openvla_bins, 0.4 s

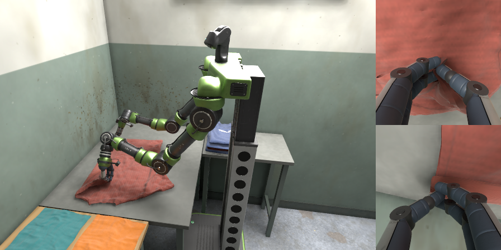R -542 68 1775, -44 77 45, 19 58 -79, 0, tips 0 1 142, 12 3 147, -12 -2 144. L -456 307 1317, -2 89 46, -21 45 -87, 0, tips 0 5 146, 12 -5 148, -12 -5 147. Base. Camera 1760, 2 -89 -46

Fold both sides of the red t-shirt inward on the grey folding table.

128 127 128 129 128 127 1 128 128 127 128 128 128 128 128 128 129 128 128 128 128 128 0 128 128 128 128 128 128 128 128 128 128 128 128
